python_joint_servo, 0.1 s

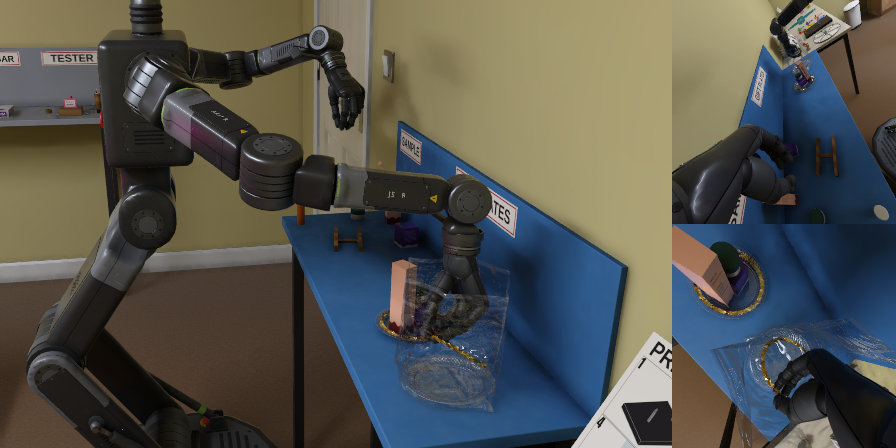R joints 60 59 -58 51 69 -86 -27, 420 -587 106, -62 -25 -74, 73 16 -66, 3, tips 15 38 124, 23 58 125, 7 56 126, -10 40 63, -21 39 57. L joints 70 55 -56 102 99 -76 -27, 450 200 284, 0 0 -100, -34 94 0, 14, tips 15 -32 125, 24 -62 125, 6 -61 125, -10 -40 66, -21 -39 60. Torso joints 362. Base. Camera 41 -1552 648, 21 92 -33, 98 -22 1
right.servo_j([1.041, 1.022, -1.017, 0.898, 1.196, -1.506, -0.465])
right.gripper.move(0.003)
right.move_thumb(0.015, 0.038, 0.124)
right.move_index(0.023, 0.058, 0.125)
right.move_middle(0.007, 0.056, 0.126)
right.move_ring(-0.010, 0.040, 0.063)
right.move_little(-0.021, 0.039, 0.057)
left.servo_j([1.219, 0.967, -0.977, 1.789, 1.728, -1.324, -0.475])
left.gripper.move(0.014)
left.move_thumb(0.015, -0.032, 0.125)
left.move_index(0.024, -0.062, 0.125)
left.move_middle(0.006, -0.061, 0.125)
left.move_ring(-0.010, -0.040, 0.066)
left.move_little(-0.021, -0.039, 0.060)
torso.move(0.362)
base.move(0.000, 0.000, 0.000)

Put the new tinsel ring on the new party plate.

right.servo_j([0.972, 1.013, -1.004, 0.879, 1.210, -1.421, -0.471])
right.gripper.move(0.000)
right.move_thumb(0.015, 0.041, 0.123)
right.move_index(0.023, 0.056, 0.125)
right.move_middle(0.006, 0.054, 0.124)
right.move_ring(-0.010, 0.041, 0.064)
left.gripper.move(0.015)
left.move_index(0.024, -0.061, 0.125)
left.move_middle(0.006, -0.062, 0.125)
left.move_ring(-0.010, -0.041, 0.066)
